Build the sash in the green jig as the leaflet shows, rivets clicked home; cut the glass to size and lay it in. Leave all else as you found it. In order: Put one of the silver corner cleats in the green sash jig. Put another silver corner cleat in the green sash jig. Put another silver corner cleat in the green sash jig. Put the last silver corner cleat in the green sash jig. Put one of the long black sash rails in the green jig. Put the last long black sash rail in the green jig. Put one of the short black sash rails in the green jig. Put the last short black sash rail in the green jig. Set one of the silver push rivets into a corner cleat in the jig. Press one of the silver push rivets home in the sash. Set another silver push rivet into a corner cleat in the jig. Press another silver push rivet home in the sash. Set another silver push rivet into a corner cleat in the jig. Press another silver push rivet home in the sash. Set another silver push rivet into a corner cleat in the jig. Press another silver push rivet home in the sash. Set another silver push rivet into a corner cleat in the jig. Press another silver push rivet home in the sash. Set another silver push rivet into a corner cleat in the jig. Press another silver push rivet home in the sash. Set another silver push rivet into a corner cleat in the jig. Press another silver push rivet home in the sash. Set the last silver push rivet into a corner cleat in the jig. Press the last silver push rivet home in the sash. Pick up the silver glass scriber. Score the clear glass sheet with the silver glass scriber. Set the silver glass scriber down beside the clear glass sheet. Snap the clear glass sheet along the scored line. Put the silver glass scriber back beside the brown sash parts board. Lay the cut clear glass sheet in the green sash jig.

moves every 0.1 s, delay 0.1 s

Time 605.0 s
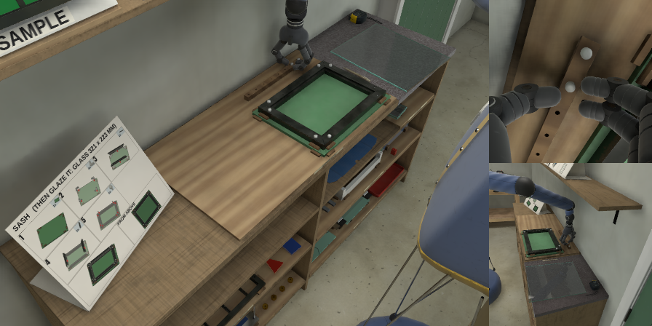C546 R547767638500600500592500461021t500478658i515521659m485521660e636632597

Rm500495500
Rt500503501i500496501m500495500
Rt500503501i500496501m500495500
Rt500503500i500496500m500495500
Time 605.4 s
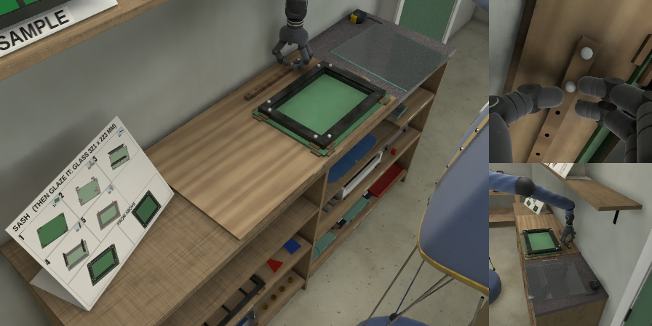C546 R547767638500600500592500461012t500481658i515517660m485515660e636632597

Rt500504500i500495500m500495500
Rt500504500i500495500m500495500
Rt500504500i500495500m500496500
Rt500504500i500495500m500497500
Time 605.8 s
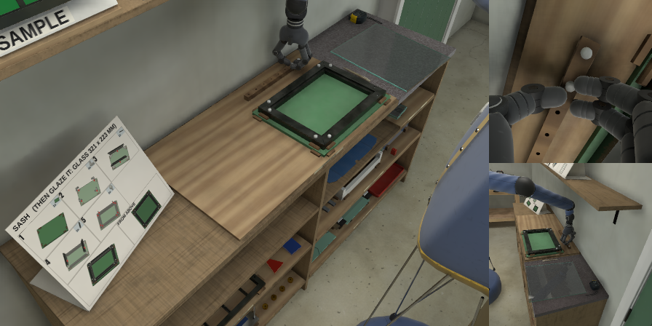C546 R547767638500600500592500461003t500485659i515512660m485509660e637632597

Rt500500499i500499499m500500499
hold
Rm500501500
hold
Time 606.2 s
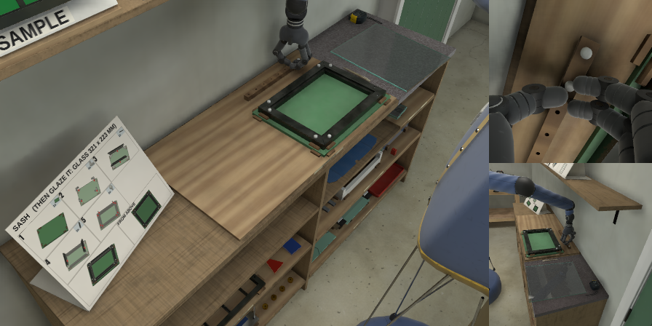C546 R547767638500600500592500461002t500485659i515512660m485508659e637632597

R501498499
R501497499
R500495499t500501500
R500490498
R501483498
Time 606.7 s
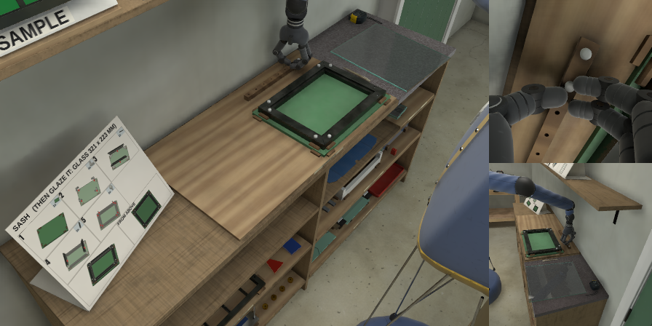C546 R547766638500600500592500461003t500485658i515512660m485508660e637631597

R505475496
R511471492i500498500
R525479484
R540491476m500499500
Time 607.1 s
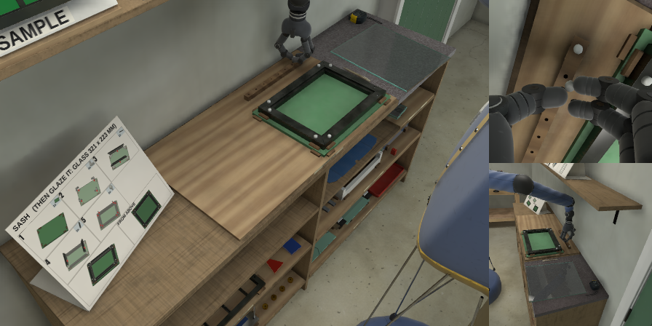C546 R549757636500600500592500461002t500485658i515512660m485508660e642627598

R546497473e546497504
R546498472t500502499
R545498471
R545499471
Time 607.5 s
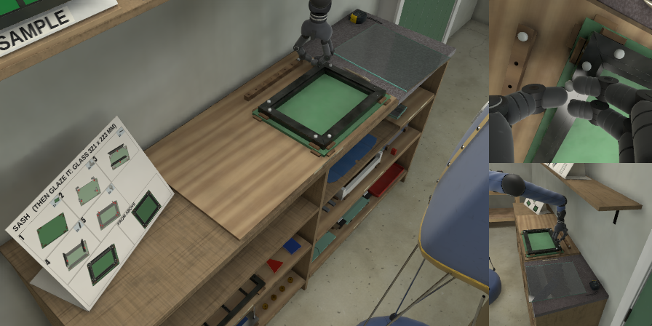C546 R571755624500600501592501461002t500485659i515512661m485507660e670625599

R546498472
R546498472e546502495
R546498472
R546498472
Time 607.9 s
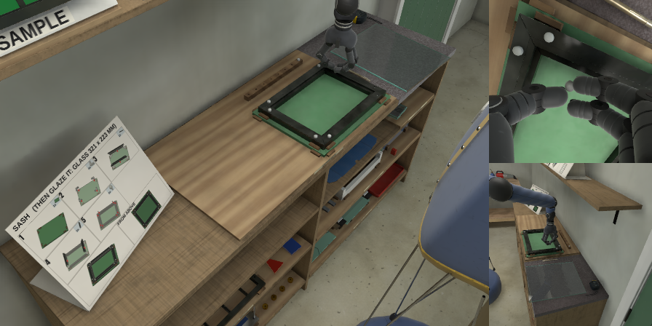C546 R590755612499600501592501461002t500485659i515512661m485507660e692626596

R546498472
R545498472
R541498475
R536499478
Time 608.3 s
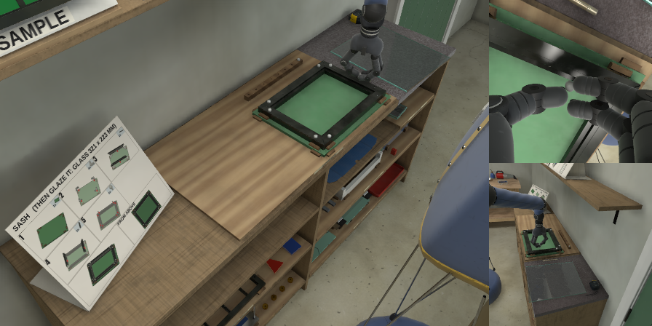C546 R610755600499600501592501461002t500485659i515512661m485507660e713630590

R524503484
R513507491
R505505496
hold
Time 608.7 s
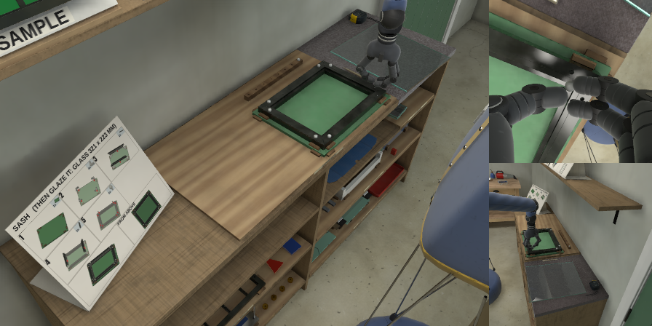C546 R619757594500600500592500461002t500485659i515512661m485507660e719632588

hold
hold
R502499503
R502500506
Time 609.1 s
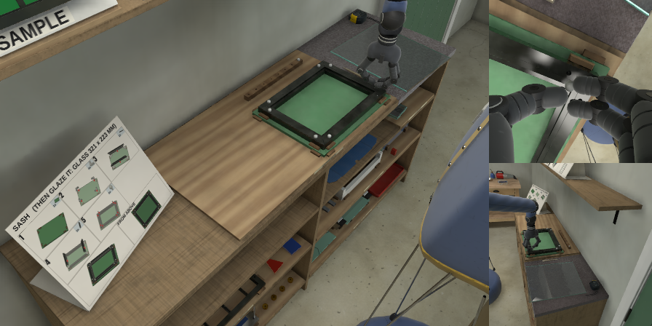C546 R620757594500600500592500461002t500485659i515512661m485507660e719632588

R501500504
R500501500
R500502499
R500502498
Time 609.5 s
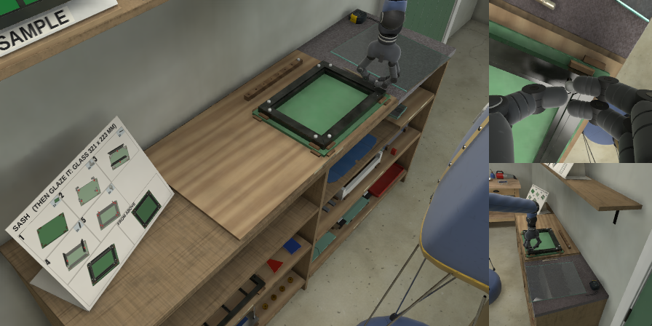C546 R620758596500600500592500461002t500485659i515512661m485507660e719632588

R500502498
R500502499
R500502499
R500501498
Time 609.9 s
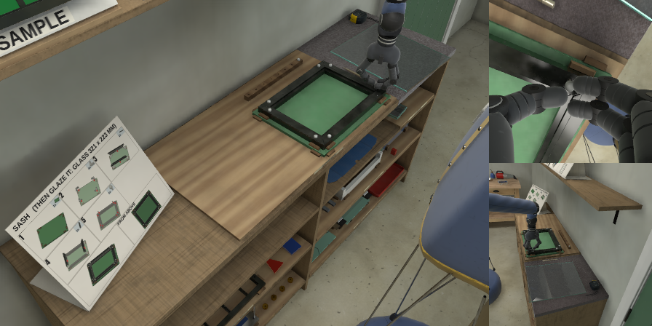C546 R620760596500600500592500461002t500485659i515512661m485507660e718632588

R500501498t500501500i500497498
hold
hold
R501500499i500498499
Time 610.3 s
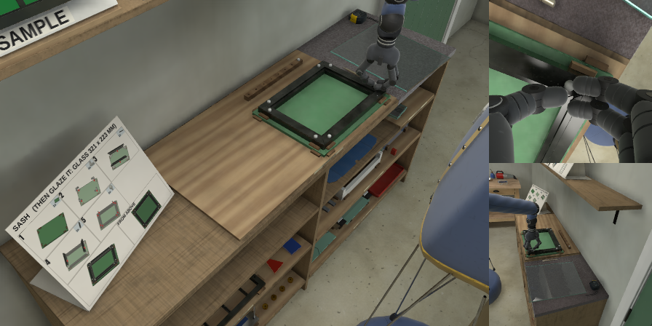C546 R620760596500600500592500461001t500485659i515511660m485507660e718632588

Rt500502499i500499500
hold
Rm500499500
R500500498i500498500
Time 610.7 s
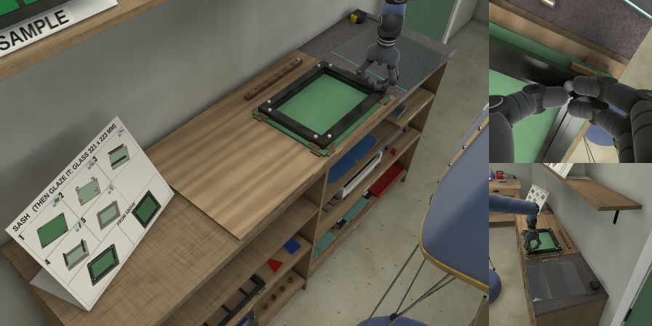C546 R620761596500600500592500461000t500486658i515511660m485507660e718632588

R500501498
Rt500502499
R501502499m500499499
Ri500498499
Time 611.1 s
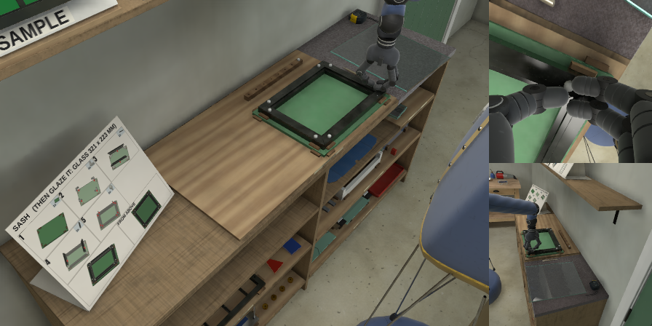C546 R620761596500600500592500461000t500486658i515511660m485506660e718632588

R500502498
hold
hold
hold
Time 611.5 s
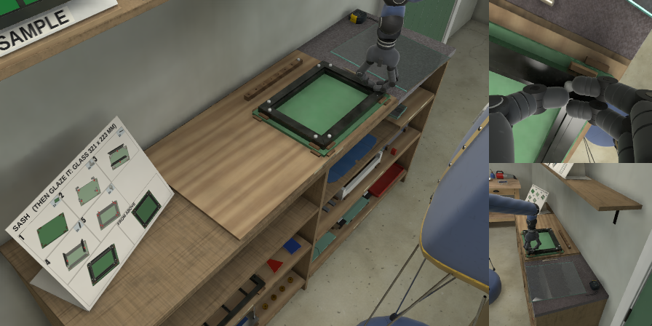C546 R620762596500600500592500461000t500487658i515511659m485506659e718632588

Rt500501500i500499500
R500499499t500500499i500499500
Rt500498500i500501500m500502500
Rt500497500i500503500m500503500
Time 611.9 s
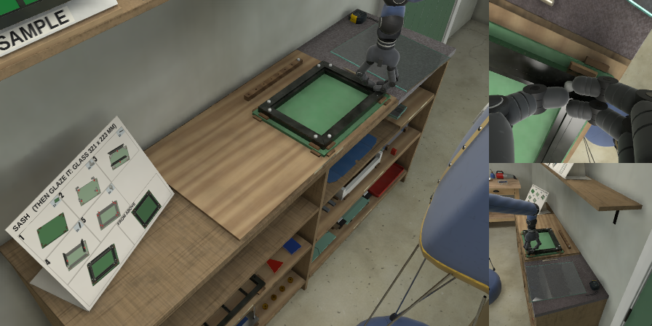C546 R620762596500600500592500461000t500486657i515511659m485506659e718632588

Rt500496500i500505500m500505500
Rt500492501i500508500m500511500
Rt500495501m500510501
Ri500504501m500508501
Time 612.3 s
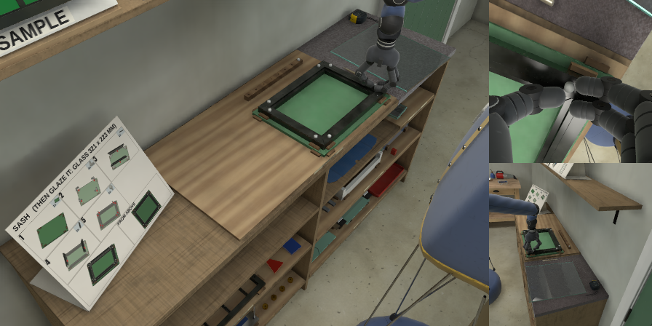C546 R620762596500600500592500461013t500480658i515517659m485514659e718632588

hold
hold
R500497499
R500496499
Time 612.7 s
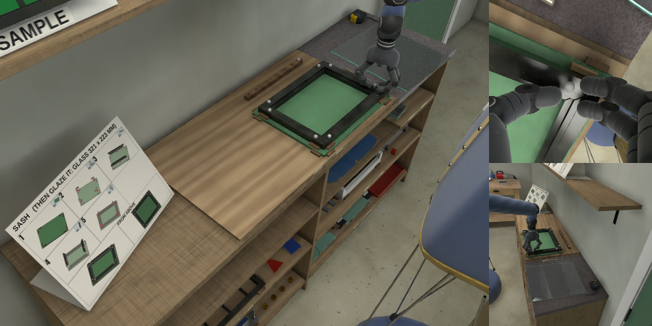C546 R620762596500600500592500461018t500479658i515520660m485519660e718632588

R501493498
R502488498
R506488499
R512492499
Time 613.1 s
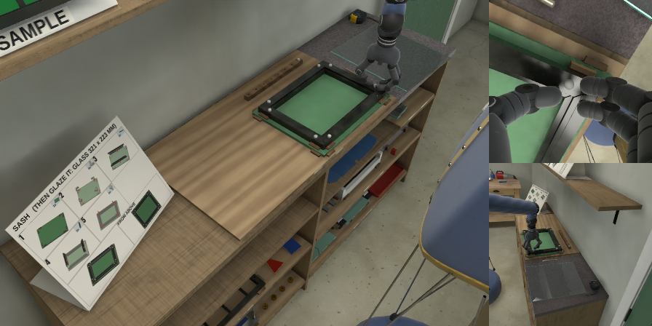C546 R620759596500600500592500461018t500479658i515520660m485519660e719632588

R514497499
R510501499
R505504499
R501505498
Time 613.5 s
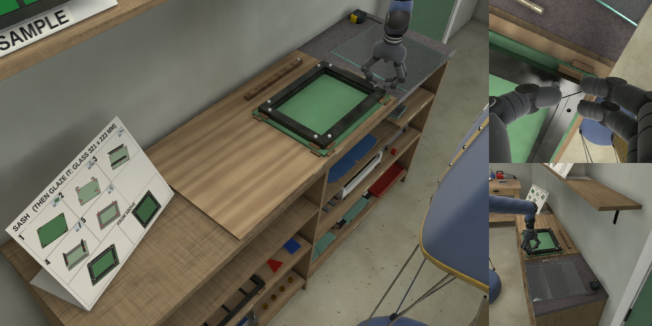C546 R625759596500600500592500461018t500479658i515520660m485519660e724633585

R500506498
R500506499
R501508499t500499502
R501509498
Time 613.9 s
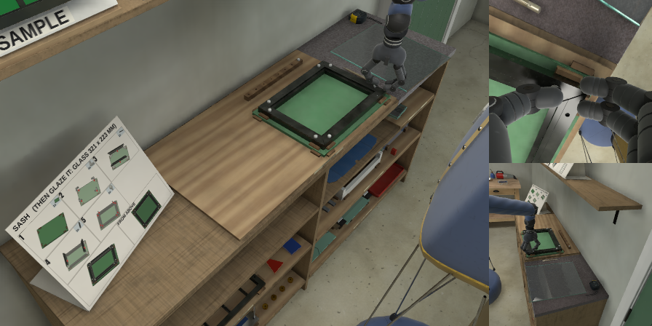C546 R625761596500600500592500461016t500481656i515520660m485519660e723633586

R502509498t500497504
R502506499t500497504
Rt500496506
hold
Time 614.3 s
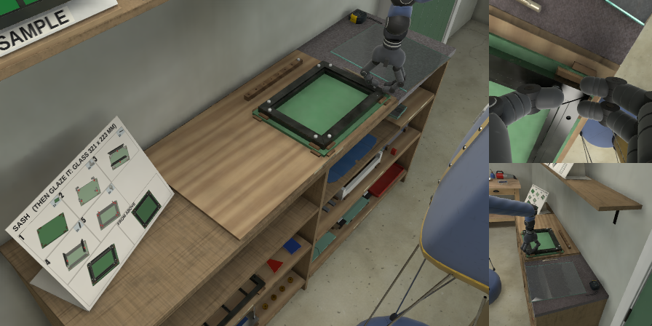C546 R625762596499600500592501462016t500481655i515520660m485519660e723633586

Rt500495507
Rt500495507
R501500499t500492507i500501500m500502500
R499490500t500492508
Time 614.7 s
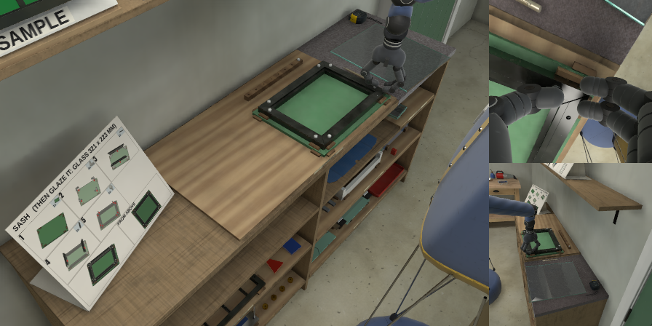C546 R625762596499600500592501462016t500481657i515520660m485519660e724633586

R488486508t500492506
R472489517t500497501
R461495524t500502497
R458498526t500504496
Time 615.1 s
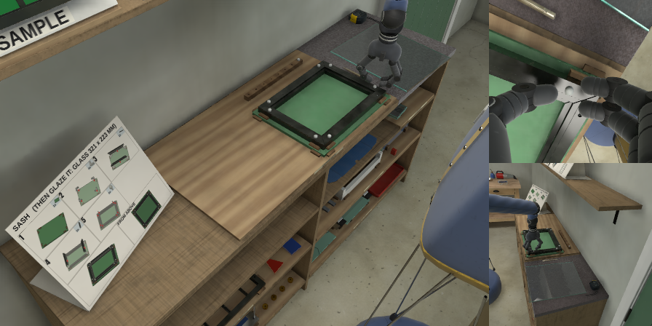C546 R617758602500600500592500461025t500473663i515521660m485521660e713632590

R459499527
R459499526t500502498
R459499526
R460500526
